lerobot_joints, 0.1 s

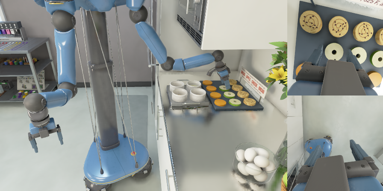R joints 29 15 102 1 -117 -29, 474 -426 45, 0 0 -100, 0 -100 0, 94. L joints 55 26 83 -2 -85 7, 428 712 51, 19 36 -91, 89 -46 0, 78. Torso joints 750. Base. Camera 1266 -356 680, -77 40 -50, 46 89 -1
{"right_j1.pos": 29.3, "right_j2.pos": 15.4, "right_j3.pos": 102.1, "right_j4.pos": 0.5, "right_j5.pos": -116.6, "right_j6.pos": -29.0, "right_grip.pos": 100, "left_j1.pos": 55.2, "left_j2.pos": 26.2, "left_j3.pos": 82.7, "left_j4.pos": -2.4, "left_j5.pos": -84.6, "left_j6.pos": 7.4, "left_grip.pos": 83, "t1.pos": 750.2, "forward.pos": 0.0, "left.pos": 0.0, "turn_left.pos": 0.0}

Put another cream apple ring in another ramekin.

{"right_j1.pos": 29.3, "right_j2.pos": 15.4, "right_j3.pos": 102.1, "right_j4.pos": 0.5, "right_j5.pos": -116.6, "right_j6.pos": -29.0, "right_grip.pos": 100, "left_j1.pos": 55.2, "left_j2.pos": 25.6, "left_j3.pos": 80.9, "left_j4.pos": -2.4, "left_j5.pos": -82.1, "left_j6.pos": 7.5, "left_grip.pos": 83, "t1.pos": 750.2, "forward.pos": 0.0, "left.pos": 0.0, "turn_left.pos": 0.0}
